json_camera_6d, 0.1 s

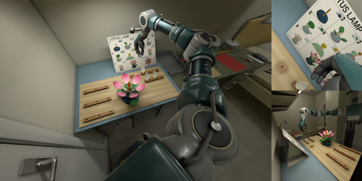R 37 -281 683, 22 75 63, -57 -42 70, 19, tips 15 30 125, 24 64 125, 6 64 125, -10 40 66, -21 39 60. Base. Head -37 55. Camera 625, 0 -57 -82
{"arm": {"position": [0.037, -0.281, 0.683], "rotation": [-0.789, 0.517, -0.332, -0.572, -0.420, 0.705], "gripper": 0.019, "thumb": [0.015, 0.030, 0.125], "index": [0.024, 0.064, 0.125], "middle": [0.006, 0.064, 0.125], "ring": [-0.010, 0.040, 0.066], "little": [-0.021, 0.039, 0.060]}, "base": [0.000, 0.000, 0.000], "head": [-0.653, 0.963]}

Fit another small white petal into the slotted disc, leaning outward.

{"arm": {"position": [0.050, -0.268, 0.736], "rotation": [-0.907, 0.362, -0.217, -0.387, -0.507, 0.770], "gripper": 0.019, "thumb": [0.015, 0.030, 0.125], "index": [0.024, 0.064, 0.125], "middle": [0.006, 0.064, 0.125], "ring": [-0.010, 0.040, 0.066], "little": [-0.022, 0.040, 0.059]}, "base": [0.000, 0.000, 0.000], "head": [-0.650, 0.962]}
